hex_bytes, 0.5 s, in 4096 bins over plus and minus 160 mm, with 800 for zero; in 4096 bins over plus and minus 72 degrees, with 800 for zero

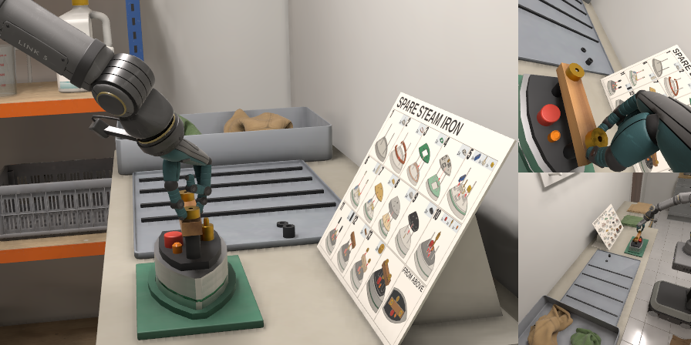R -109 318 1095, 0 100 0, 71 0 70, 10, tips 11 23 104, 13 54 105, 6 36 54. Base. Camera 467, -1 24 97, 100 4 0

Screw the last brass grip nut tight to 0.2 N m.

7FA7FA8047FD809A53FFF8117F780980080080080080D7F6800800800
